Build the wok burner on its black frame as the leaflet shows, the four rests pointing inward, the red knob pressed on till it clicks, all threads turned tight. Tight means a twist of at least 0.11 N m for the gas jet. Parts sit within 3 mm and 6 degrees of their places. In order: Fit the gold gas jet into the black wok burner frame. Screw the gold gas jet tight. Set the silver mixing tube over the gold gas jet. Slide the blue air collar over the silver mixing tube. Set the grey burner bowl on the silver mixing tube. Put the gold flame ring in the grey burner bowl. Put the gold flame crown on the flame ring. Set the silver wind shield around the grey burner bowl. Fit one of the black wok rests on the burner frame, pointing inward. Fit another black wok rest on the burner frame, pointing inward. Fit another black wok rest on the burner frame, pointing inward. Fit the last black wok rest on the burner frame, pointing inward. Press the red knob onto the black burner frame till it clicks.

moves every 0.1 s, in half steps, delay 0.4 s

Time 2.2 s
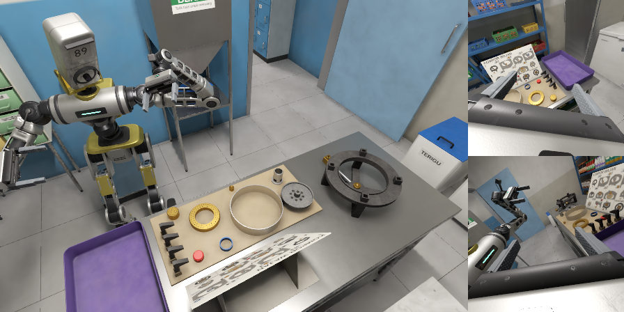C545 R345654394594510534530528409110e263701416 L433631440505534406407536508110e472668512

hold
R500494500 L500494500
R500482500e500482500 L500482500e500482500
R500466500e499466502 L500466500e500468496
R500454500e500456500 L500454500e499454502
R500448500e501452496 L500448500e499444513
R500452500e501454496 L500450500e498448510
R500460500e500460500 L500460500e500458500
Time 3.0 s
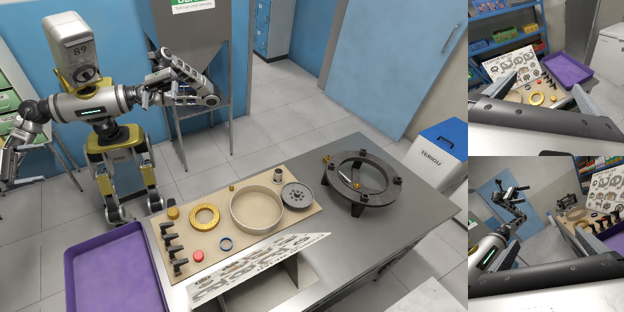C545 R345650394594510534530528409110e263697415 L433627440506534406407536508110e472663512

R500464500e499462502 L500464500e500466494
R500472500e498466506 L500474500e501480481
L500488500e501494487
Le500498496
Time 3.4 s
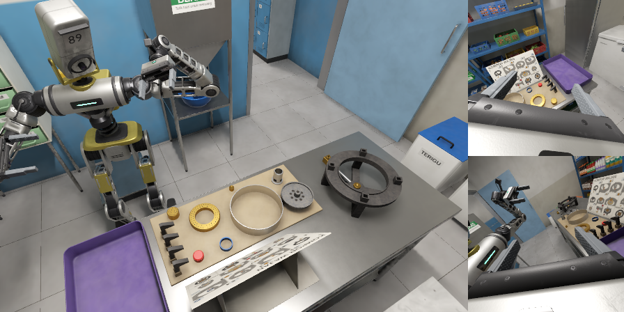C545 R345639394594510534530528409110e263687415 L433616440506534406407536508110e471652514

hold
L500498500
hold
L500500500500500500460
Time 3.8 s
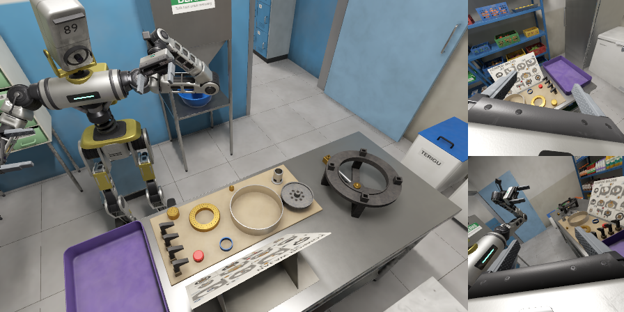C545 R345636394594510534530528409110e263682416 L433613440505534406407536508110e472650511

L508502495502496501460
L517504489504490501460
L529508481507484505466
L540512473509478505500
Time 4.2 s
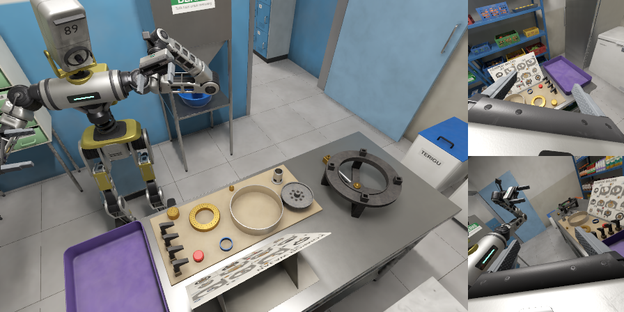C545 R345636394594510534530528409110e263682416 L433613440506534406407536508110e472649512

L545518466510474506500
L544524463512470507500e475404576
L541530464514470509500e462384567
L534536462513470511500e460386536
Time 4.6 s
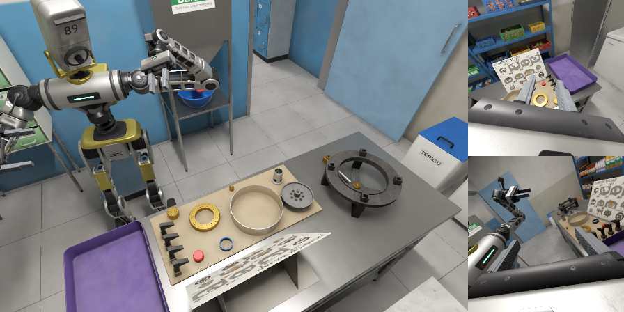C545 R345636394594510534530528409110e263682416 L439615436515539409406534498040e471644517

L526542461513470511500
L517548461513472511500
L509554465514472514500
L502560467513472516500
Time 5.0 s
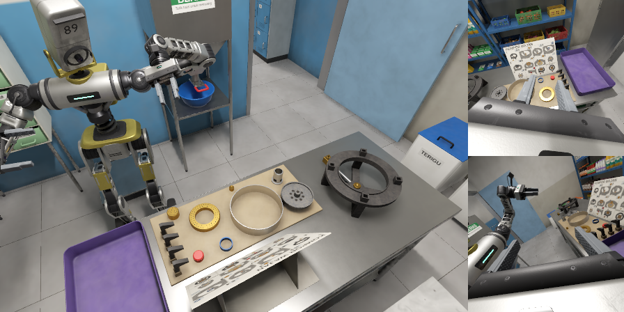C545 R345636394594510534530528409110e263682416 L448620429531548418406529482040e466626529

L492568469513472516500
L484574475513472516500
L477578483513472518500
L470582489513474518500e488480418
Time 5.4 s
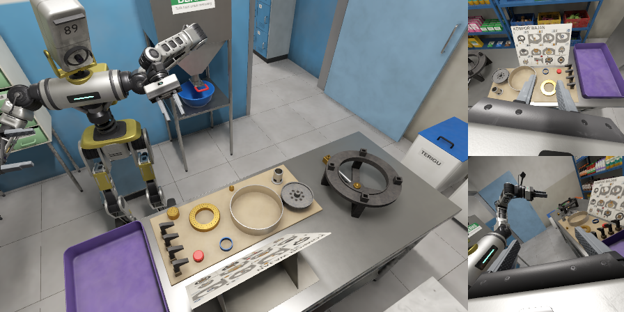C545 R345636394594510533530528409110e263682416 L451633420543561434410522462040e456600522

L464586495514474520500e509508416
L457588501514474520500e519528415
L452586507514474520500e515532422
L448584512513474522500e511534427
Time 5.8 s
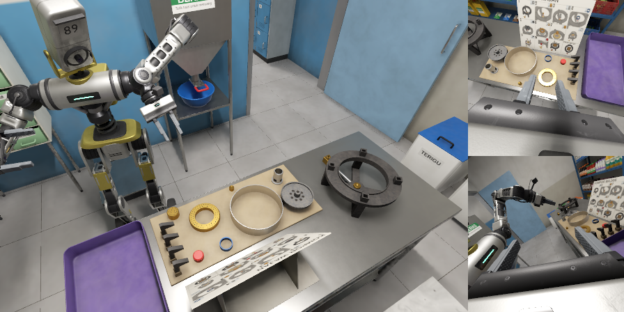C545 R345636394594510533530528409110e263682416 L447648415547572449417516447040e452592509

L442582518510474523500e510538433
L439580524510474523500e506538438
L438578528512476524500e498530444
L435574531512476526500e490522449
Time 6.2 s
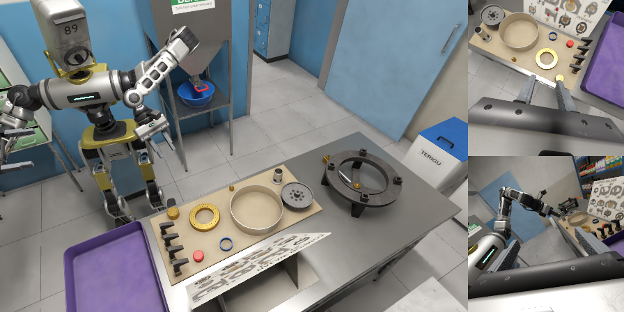C545 R345636394594510533530528409110e263682416 L436670416543585469429510430040e454597486

L430570533510476525500e488522453
L428568537510474525500e489528455
L429564535511474528500
L430560533509476527500
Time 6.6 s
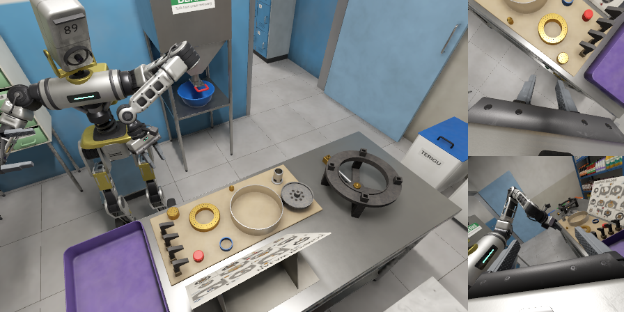C545 R345636394594510533530528409110e263682416 L422687422532593483443505418040e454604473

L435554531508478524500
L442546527507482522500
L455534521504486519500
L469524514503490514500
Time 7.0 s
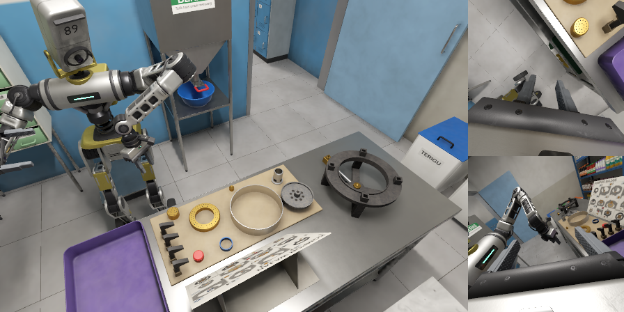C545 R345636394594510534530528409110e263682416 L406702430515599495459502409040e451610463

L483514506502494507500
L493508502
L497504501501500503500
hold
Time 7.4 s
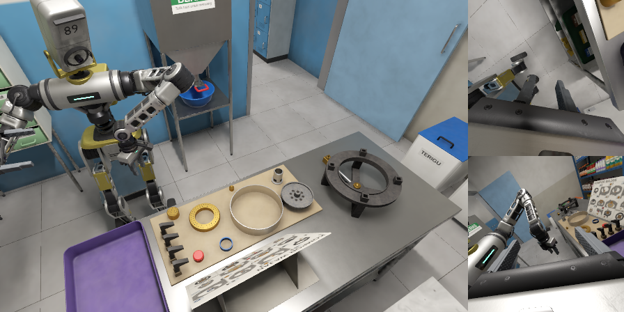C545 R345636394594510534530528409110e263682416 L397709434503600499469500405040e451615459

L500500500500500500500
hold
hold
hold
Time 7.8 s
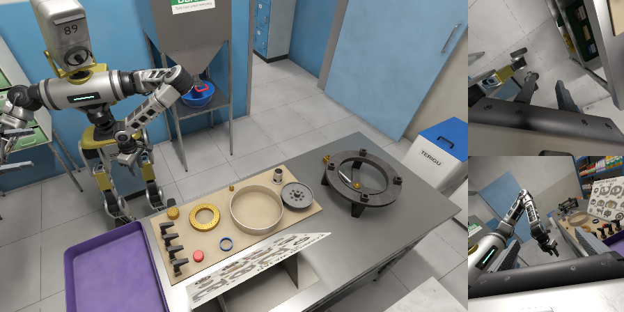C545 R345636394594510534530528409110e263682416 L395711435500600500471500404040e451617458

B500500504
B500500511
B500500519
B500500527
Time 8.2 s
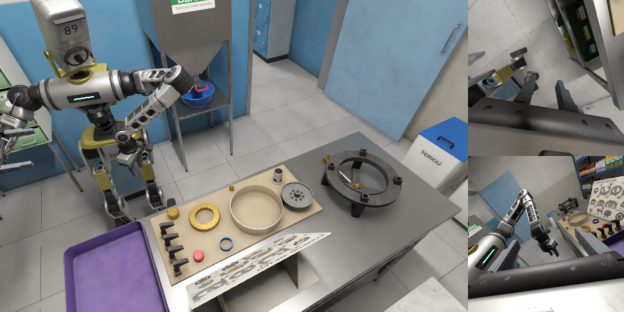C545 R345636394594510534530528409110e263682416 L395711435500600500471500404040e450617458

R502500501 B500500534
B500500541
B500500548
L502500501 B500500554
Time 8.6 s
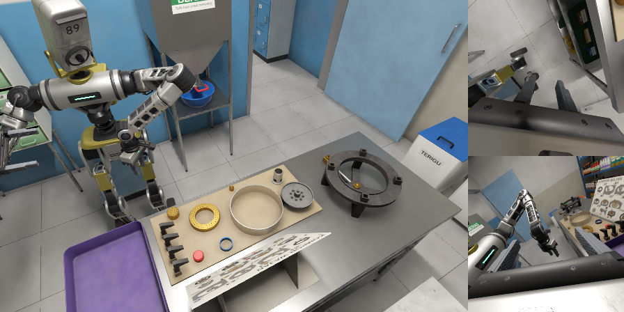C545 R350636394592510539535528411110e267682411 L398711438500600500476500403040e452616464

R502500501 B500500560
B500500565
L499500502500498500500 B500500569
B500500573
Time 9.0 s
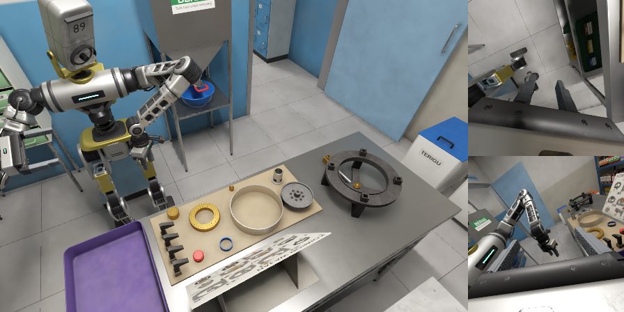C545 R366636397585510552547528417110e281682402 L407711447500600500490500400040e457617481

B500500576
B500500578
B500500580
B500500581
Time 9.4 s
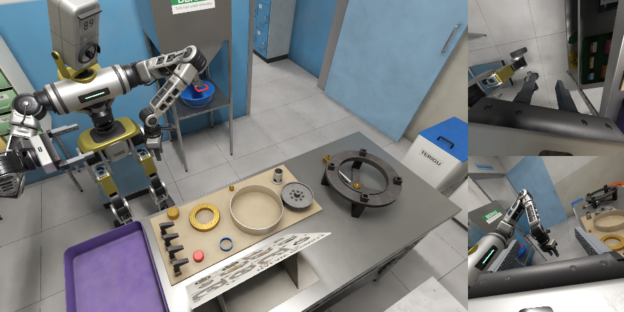C545 R387636405572510568564528429110e304682391 L416711462500600500513500401040e458616506

B500500581
B500500580
B500500578
B500500576
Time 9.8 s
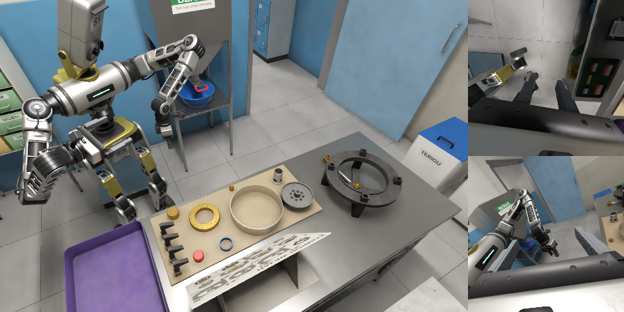C545 R409636419553510584580528447110e331682385 L423711482500600500537500407040e453616534

B500500574
B500500570
B500500565
B500500560
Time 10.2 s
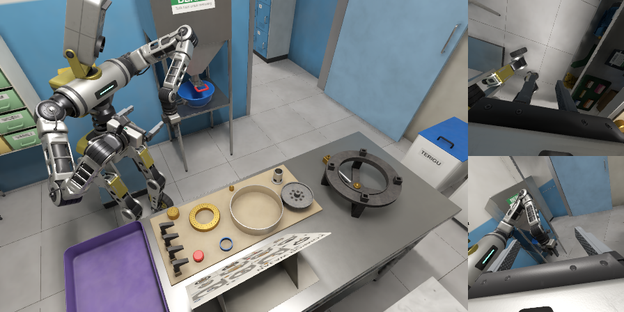C545 R427636438531510595590528467110e359682386 L425711503500600500558500419040e441616561

B500500555
B500500549
B500500542
B500500535
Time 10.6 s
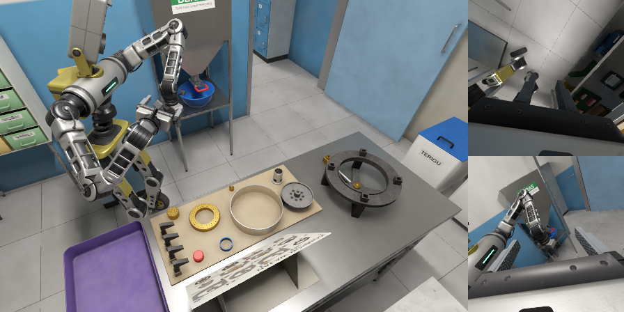C545 R437636455513510599595528484110e377682391 L423711518500600500572500431040e430616576

L501500498 B500500528
R501500498 B500500520
L501500498500502500500 B500500512
R499498497
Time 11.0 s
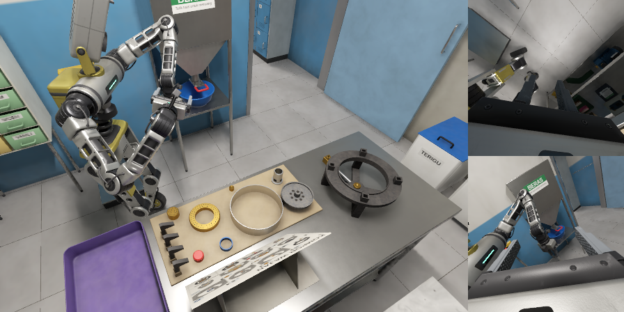C545 R442636470498510600596528499110e396682399 L419711531500600500582500443040e415616591

B504500501
B512500500
B521500501
B530500501
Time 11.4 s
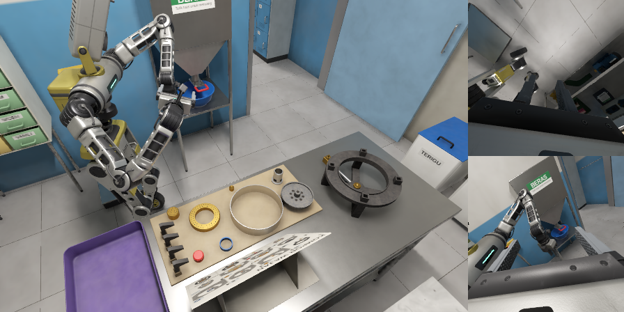C545 R444636474494510599596528503110e400682401 L418711534500600500584500446040e411616593

L502500501 B537500501
B544500501
B550500501
B556500501
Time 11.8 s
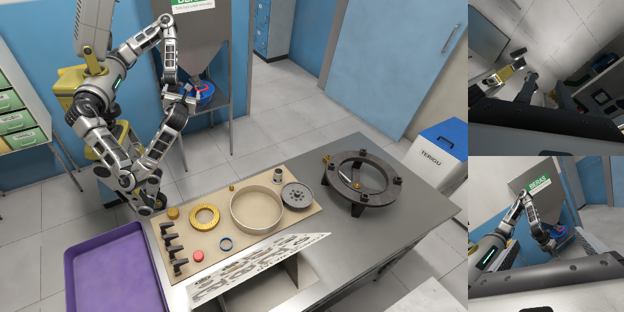C545 R452635474494510599596528503110e409682402 L427711534500600500584500446040e420616594

B560500502
B564500502
B566500502
B568500502
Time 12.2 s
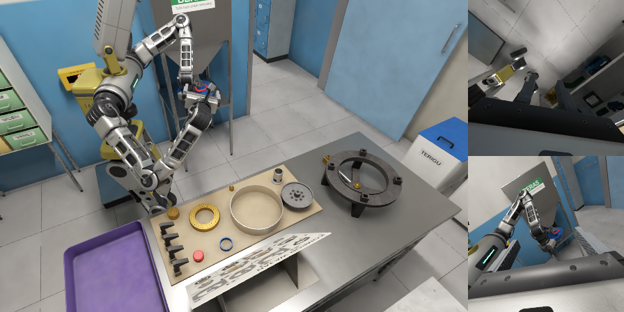C545 R470635475493510599596528504110e425682402 L445711534500600500584500446040e435616594

B569500502
B568500501
B566500501
B563500502
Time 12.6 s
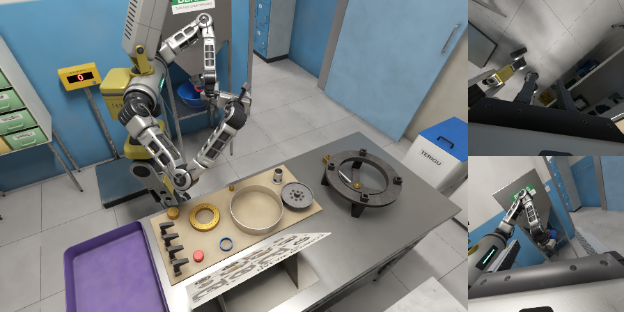C545 R504636476493510599596528504110e461682403 L478711535500600500584500446040e470616595

B560501502
B555501501
B549500501
R498500499 B543499501
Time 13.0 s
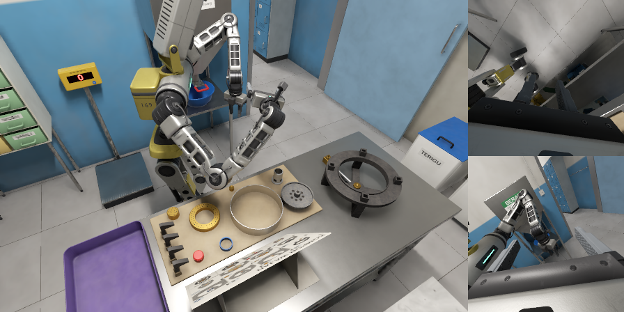C545 R534636477492510599596528505110e492682404 L507711536500600500585500447040e499616596

B536500501
B528500501
B520500501
B512500500
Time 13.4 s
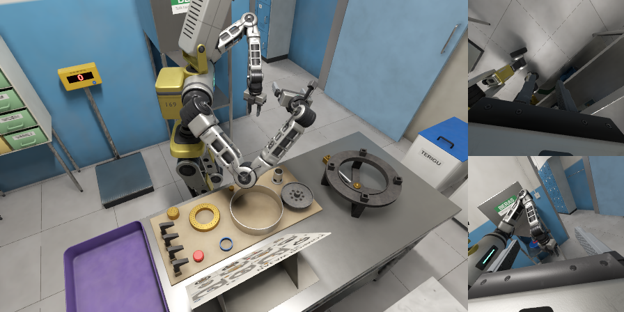C545 R556636478492510599596528505110e514682404 L530711537500600500585500447040e522616597

hold
B500500495
B499500489
B500500482
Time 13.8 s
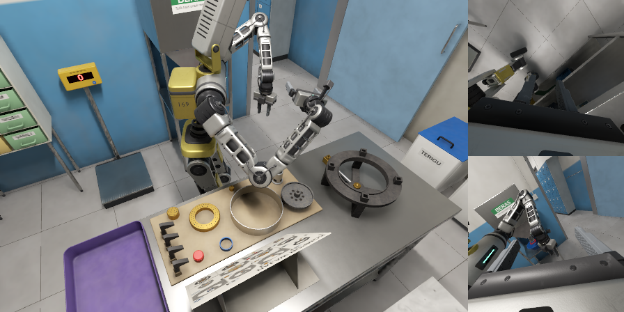C545 R566636479491510599596528506110e524682405 L539711537500600500585500447040e531616597

B501500476
R501500498 B501500469
L501500498 B500500463
B500500457
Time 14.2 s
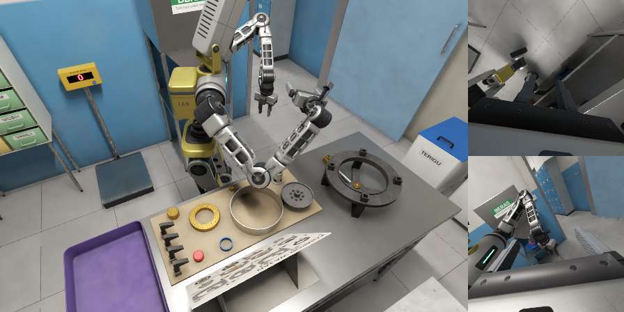C545 R565636475495510599596528502110e521682403 L540711535500600500583500445040e534616595

B500500452
B500500446
R498500499 B500500441
B500500437
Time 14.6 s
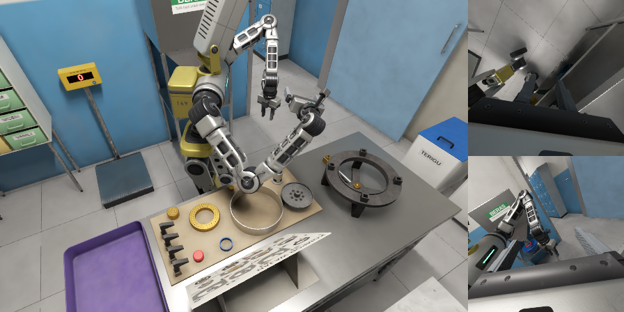C545 R562636466504510599596528493110e513682399 L543711527500600500578500437040e541616589

B500500433
B500500429
B500500425
B500500423
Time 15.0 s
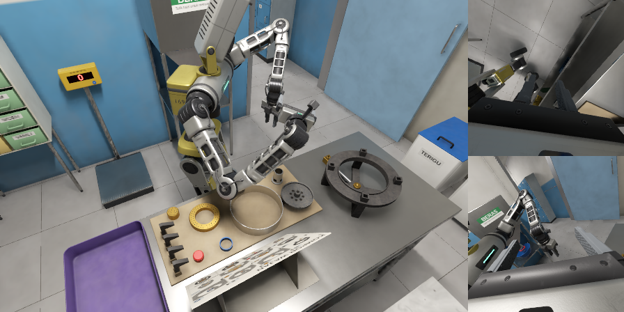C545 R554636449521510597593528477110e495682392 L546711513500600500566500425040e554616575

Le503506503 B500500421
R500500500 B500500419
L501500498 B500500418
B500500418
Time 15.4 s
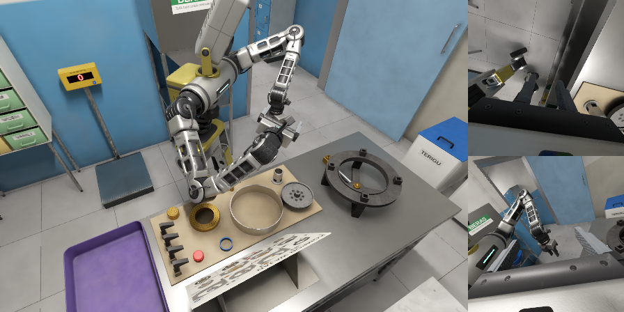C545 R540636430542510590586528457110e470682387 L547711494500600500547500412040e568616553

B500500418
B500500418
B500500419
B500500421
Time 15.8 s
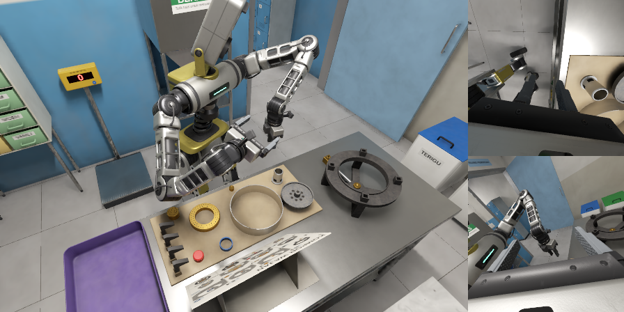C545 R516636411566510574570528434110e434682391 L541711470500600500521500402040e579617518

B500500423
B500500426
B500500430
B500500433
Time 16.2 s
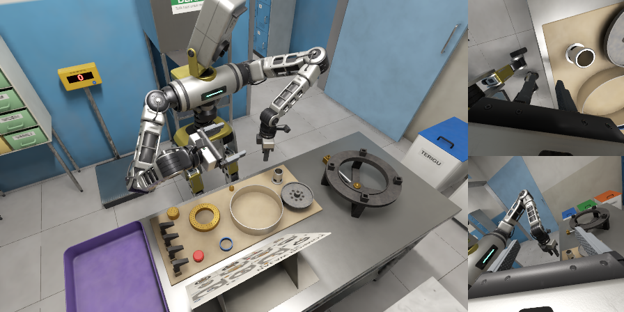C545 R495636401581510558554528420110e414682398 L532711454500600500498500400040e580617495

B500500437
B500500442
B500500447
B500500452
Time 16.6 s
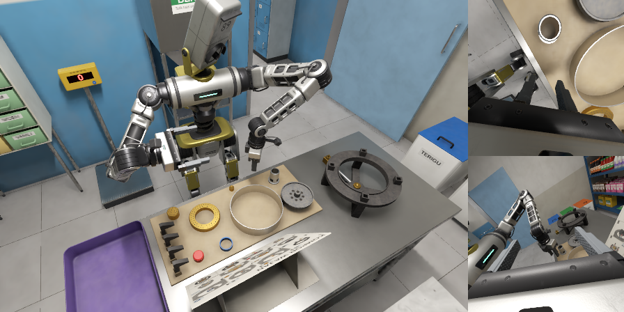C545 R469636396593510536532528410110e386682416 L518711438500600500473500404040e573617463

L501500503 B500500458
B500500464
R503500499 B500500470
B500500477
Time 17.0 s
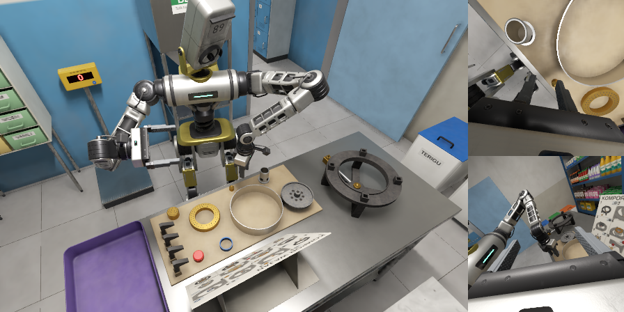C545 R451636397598510520517528405110e373682430 L506711430500600500458500409040e565617445

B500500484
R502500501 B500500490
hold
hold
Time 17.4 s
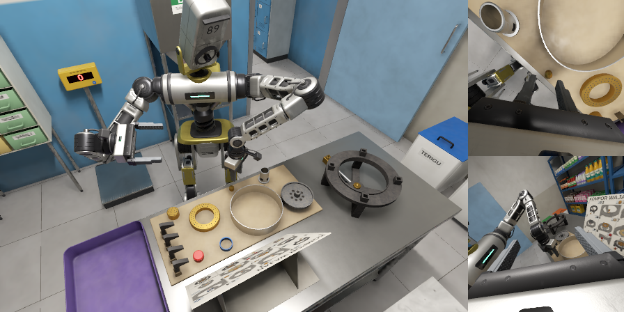C545 R441636398599510511507528404110e367682439 L499711426500600500449500414040e559617435

L502500501
L512498502499502504500
L528496506497502507500
L556492511495504513500
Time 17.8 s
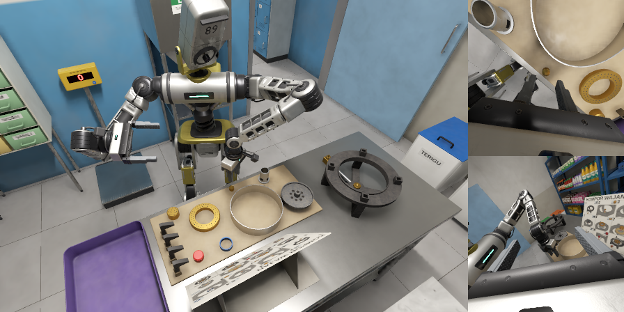C545 R440636399599510509506528404110e366682440 L498711426500600500448500415040e558617434

L578490515494508517500e596500601
L589488519492510521500e592496629
L587488518492510521500e587512647
L563492515494506515500e562532618
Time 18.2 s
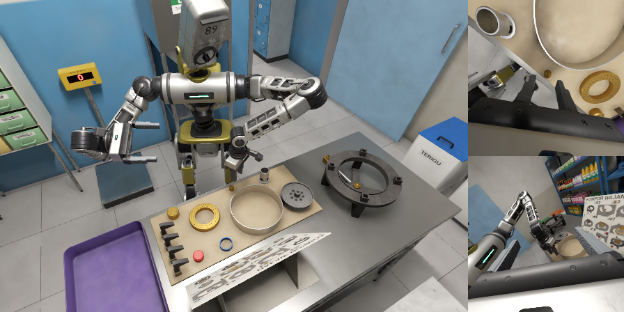C545 R439636399599510509506528404110e366682440 L503710426496600499447497415040e563617437

R500500500 L537496510497504507500
L528496504499504504500
L530496505499502504500
L529496507499502504500
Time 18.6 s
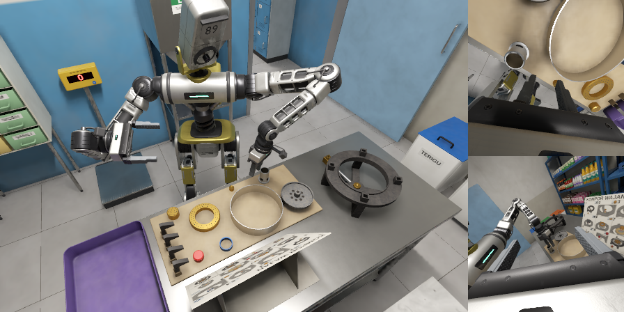C545 R440636399599510509506528404110e366682440 L521708430480598493443483420040e584619465

L524496505496504505500
L526496504496504505500e497662574
L536496507497504507500e476644568
L547496512497504507500e468604563
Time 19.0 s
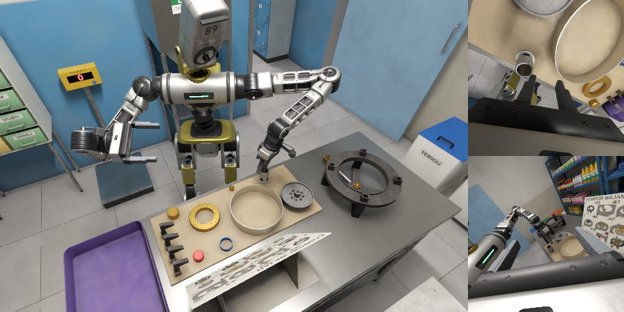C545 R440636399599510509506528404110e366682440 L529707432475596492441478422040e592635485

L537496510498504506500
L521500506
L501502498
L481504495502498494500
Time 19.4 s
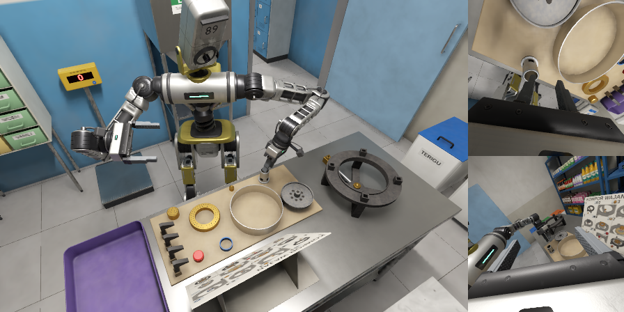C545 R439636399599510509506528404110e366682440 L536706434468594490440472425040e589666501

L472504494503496493500
L472504496502496494500
L472504496502496494500
L480506497502494494500e501496468
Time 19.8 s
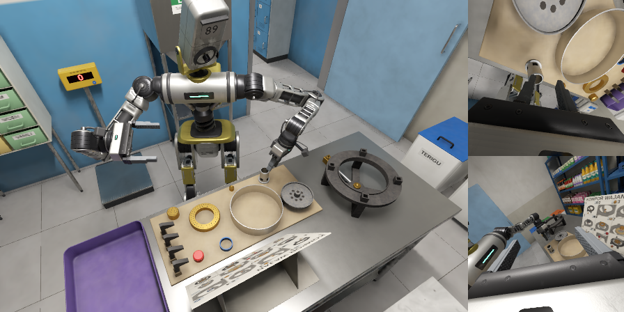C545 R440636399599510509506528404110e366682440 L536706434469595491440473425040e589666501

L480504497502496494500e473594477
L471502493501498496500e469598464
L464506493502498494500e477548448
L452510490506496490500
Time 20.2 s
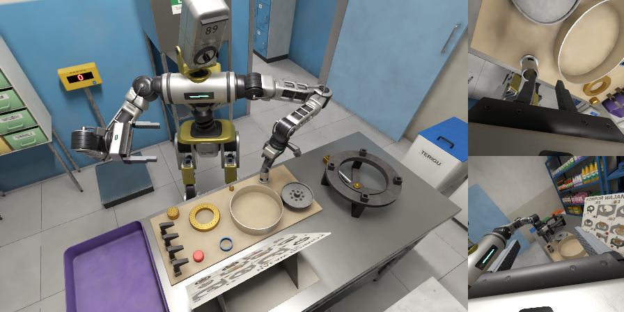C545 R439636399599510509506528404110e366682440 L531707433474596492441478422040e591659493

L440510488505494487500
L430512486506492485500
L418516486507490481500e414560388
L410520483508492479500e407540385
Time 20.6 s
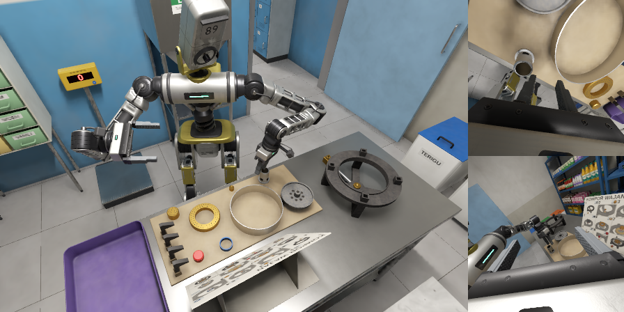C545 R440636399599510509506528404110e366682440 L522709431480598494442483421040e584676482

L417530483507494481500e417522408
L431540489505496487500e443504437
L461542496e479492471
L485534499e505488491
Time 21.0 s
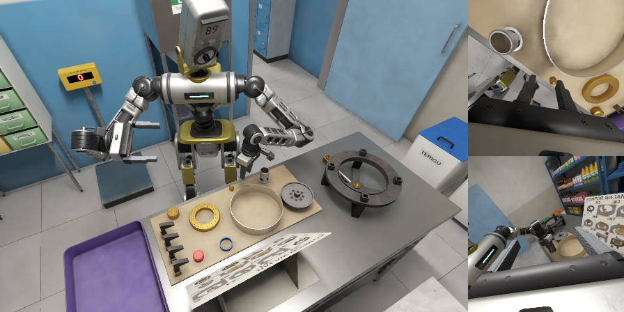C545 R440636399599510509506528404110e366682440 L505712428494600498445495417040e567689458

L496520499e511488498
L498510499e509490499
Le506494500
hold
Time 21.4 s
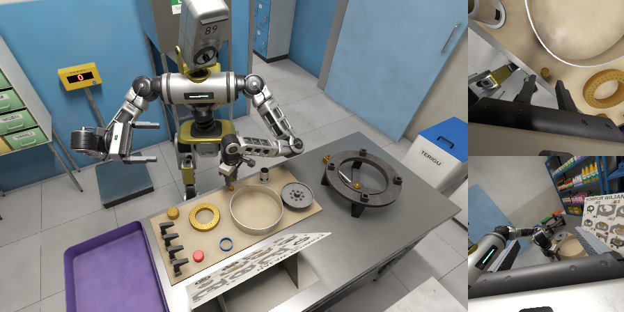C545 R440636399599510509506528404110e366682440 L495720426500600500447500415040e560688449

hold
hold
hold
L503510503
